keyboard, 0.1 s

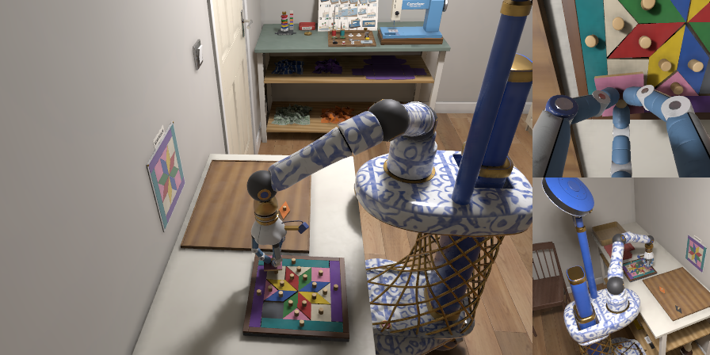R -22 852 798, 6 100 1, -59 4 -81, 7, tips 0 -11 146, 10 5 146, -10 6 146. Base. Camera 1717, -3 59 81, 100 5 0

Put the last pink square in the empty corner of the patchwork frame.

> a1 s24 e1 j1 x7
